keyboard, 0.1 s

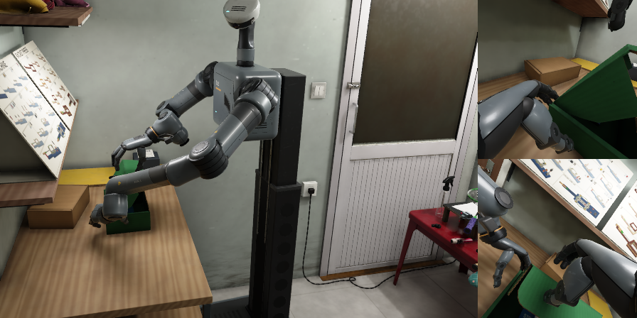R -379 581 1480, -27 96 -9, -91 -28 -30, 55, tips 16 10 124, 27 82 124, 6 82 125, -16 82 121. L -416 745 1397, 20 73 65, 96 0 -29, 78, tips 16 0 123, 28 -95 125, 6 -94 125, -17 -94 121. Base. Camera 807, 1 34 94, 100 -4 0

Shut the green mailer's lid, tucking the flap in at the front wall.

R> d3 f7 x1 L> x1
